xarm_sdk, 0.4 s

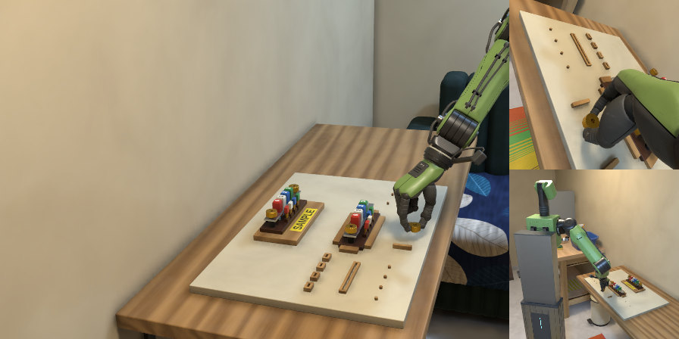R 242 -370 878, -1 -1 -100, 98 -20 -1, 9, tips 15 29 124, 16 63 125, 6 44 65, -10 41 57. Base. Camera 1160 594 1491, -45 -82 -34, -87 50 -5
arm.set_servo_cartesian([242.4, -370.1, 877.8, -179.7, 0.6, 78.6])
arm.set_gripper_position(81)
arm.move_thumb(14.9, 29.2, 123.7)
arm.move_index(15.7, 63.2, 125.0)
arm.move_middle(6.3, 43.7, 64.8)
arm.move_ring(-9.8, 41.4, 56.6)
base.move(0.0, 0.0, 0.0)

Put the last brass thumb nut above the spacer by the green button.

arm.set_servo_cartesian([242.2, -369.9, 877.7, -179.7, 0.6, 78.6])
arm.set_gripper_position(0)
arm.move_thumb(15.9, 38.7, 121.1)
arm.move_index(17.4, 53.3, 122.0)
arm.move_middle(6.2, 44.7, 63.5)
arm.move_ring(-9.8, 41.4, 56.5)
base.move(0.0, 0.0, -0.8)
